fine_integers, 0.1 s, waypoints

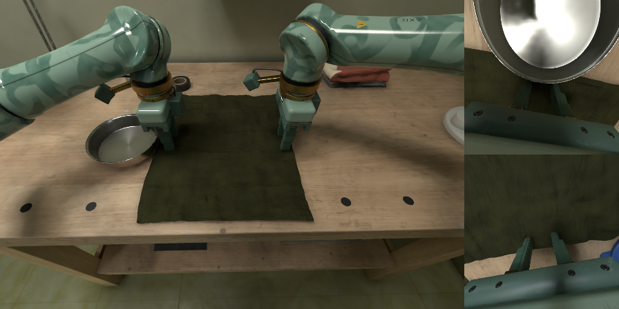R 534 -119 900, 0 0 -100, 100 1 0, 36. L 531 141 900, 0 0 -100, 100 1 0, 34. Base. Head 0 50. Camera 204 0 1235, 64 0 -77, 0 -100 0
53392,-11904,90008,22123,22270,-66,3572,53143,14053,89986,22104,22321,-43,3420,0,0,0,7,8729

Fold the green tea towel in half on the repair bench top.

53392,-11904,89608,22117,22271,-59,3572,53143,14053,89586,22074,22351,87,3420,-32,1,0,30,8656
